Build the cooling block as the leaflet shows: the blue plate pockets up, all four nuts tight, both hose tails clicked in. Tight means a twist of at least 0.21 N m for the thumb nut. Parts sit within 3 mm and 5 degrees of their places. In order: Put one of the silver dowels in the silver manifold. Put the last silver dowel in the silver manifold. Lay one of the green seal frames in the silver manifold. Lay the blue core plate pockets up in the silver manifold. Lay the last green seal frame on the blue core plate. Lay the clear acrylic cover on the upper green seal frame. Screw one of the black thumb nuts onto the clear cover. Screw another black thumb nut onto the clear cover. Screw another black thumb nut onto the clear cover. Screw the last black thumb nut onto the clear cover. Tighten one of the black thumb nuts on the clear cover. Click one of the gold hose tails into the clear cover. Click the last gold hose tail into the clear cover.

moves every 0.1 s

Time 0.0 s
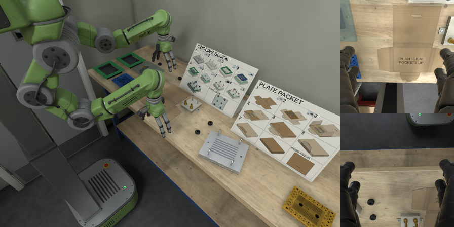C546 R482676400500600500430500571126t518426647i518574647m482574647r482426647e413640380 L489657503500600500570500429126t518574647i518426647m482426647r482574647e418610477

R499499500 L498499500
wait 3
R498499500 Le500498501
Le500497501
hold
hold
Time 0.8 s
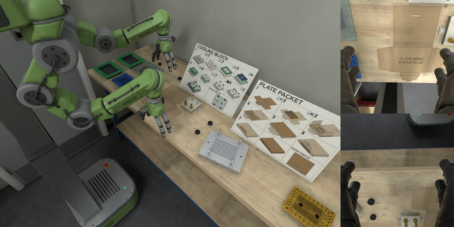C546 R482676400500600500430500571126t518426647i518574647m482574647r482426647e413639380 L489657503500600500570500429126t518574647i518426647m482426647r482574647e418610477

Le497480499
Le496473499
Le496466499
Le495459499
Le495450498
Le495441498
Le495444498
Rt500501500i500499500m500499500r500501500 Le494450498
R508499504500498500500t500507500i500494500m500494500r500506500 L489500506500504500500
R520499510500496500500t500512500i500488500m500488500r500512500 L477502515500509500500
R525499522500494500500t500511500i500489500m500489500r500511500 L467505524500512500500
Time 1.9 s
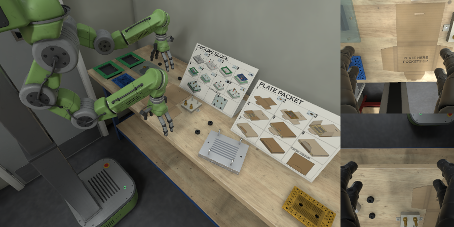C546 R487676402499600500428499569119t518433647i518567647m482567647r482433647e417639381 L485658506500600500565500424126t518574647i518426647m482426647r482574647e415614478

R524498535500493499500t500509499i500489499m500489499r500511499 L461506529500515500500
R517497544500492499500t500506500i500489500m500489500r500511500 L457507531499517500500
R510496548500492499500t500505500i500489500m500489500r500511500 L455506531499517500500
R505496550501492499500t500505500i500488500m500488500r500512500 L453506530500518501500
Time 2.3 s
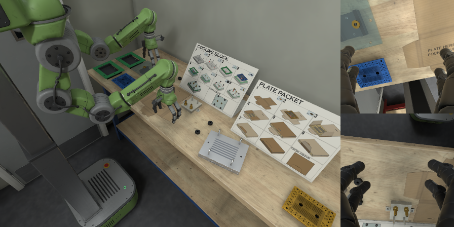C546 R495676420499600499420500560095t518443647i518554647m482554647r482446647e430638388 L467661519501600500545499411126t518574647i518426647m482426647r482574647e404626483

R503497550501492499500t500507500i500489500m500489500r500511500 L453506529500518501500
R502497550501491499500t500508500i500489500m500489500r500511500 L452506527500517501500
R502497550501491499500t500508500i500488500m500488500r500512500 L451507525500517501500
R502497550501491499500t500509500i500488500m500488500r500512500 L448508524500519501500
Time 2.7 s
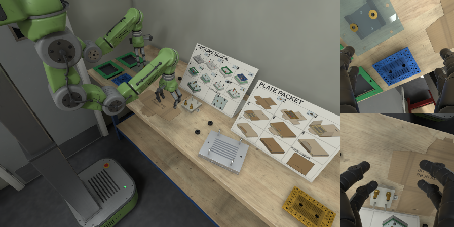C546 R497675442500600499413500549073t518452647i518541647m482541647r482459647e439636398 L447664531500600500520500402126t518574647i518426647m482426647r482574647e391630486

R502496550501492500500t500509500i500488500m500488500r500512500 L450506523500518500500
R502497550501492500500t500509500i500488500m500488500r500512500 L450507520500517501500
R503497550502492499500t500510500i500488500m500488500r500512500 L450507517500517501500
R503497546502492499500t500512500i500488500m500488500r500512500 L450507515500517501500
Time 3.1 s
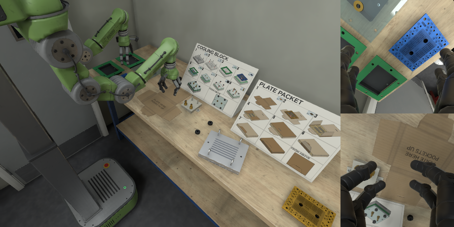C546 R498674465499600499407500538048t518463647i518527647m482527647r482473647e447632412 L425668540500600500493500400126t518574647i518426647m482426647r482574647e377633486

R502496541501493499500t500512500i500494500m500494500r500506500 L449507513500517500500
R501497534501494499500t500512500i500495500m500495500r500505500 L448508510500518500500
R501498527501495499500t500509499i500498499m500498499r500502499 L447508508500518501500
R501498518501497500500t500510497i500482494m500482494r500518494 L447508505500517501500
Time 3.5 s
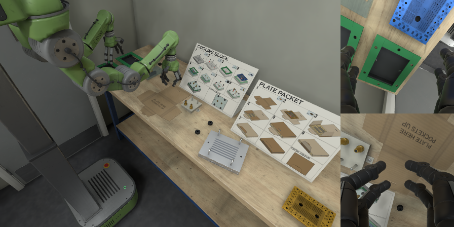C546 R500673480500600499404500529026t518477647i518519647m482519647r482481647e451627423 L402672545501600499466500406126t518574647i518426647m482426647r482574647e365637483

R500498511502498500500t500502500i500499500m500499500r500501500 L448508502501517501500
R500499505t500503500i500495499m500495499r500505499 L448508500501517501500
R500499501501499499500t500500502i500508503m500508503r500492503 L448509498500517501500
Rr500495501 L448509495500518501500
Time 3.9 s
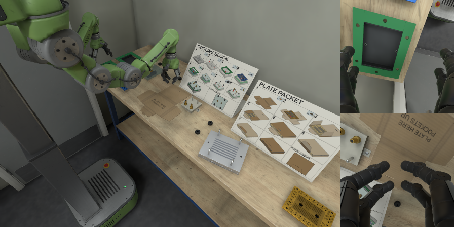C546 R500673484500600500404500527016t518481646i518514645m482514645r482486645e452626425 L379676546501600500443500418126t518574647i518426647m482426647r482574647e356641477

L448509493500518501500
Ri500502500m500502500 L448510490500517501500
L449511487500517501500
L450510485500518501500
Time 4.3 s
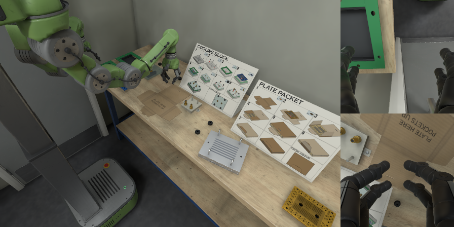C546 R500673484500600500404500527020t518482647i518518647m482518647r482482646e452626425 L356680542501600500423501436126t518574647i518426647m482426647r482574647e349646470

L451510483500518501500
L452511480500517501500
L453511478500517501500
L454512475500518501500
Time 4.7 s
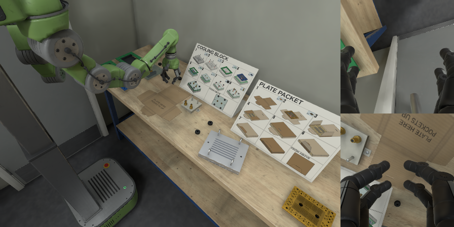C546 R500673484500600500404500527021t518482647i518518646m482518646r482482646e452626425 L335685533501600500409501459126t518574647i518426647m482426647r482574647e345650462

L455512473500517501500
L458512471499517502500
L461511471499516502500
L466509475500514501500
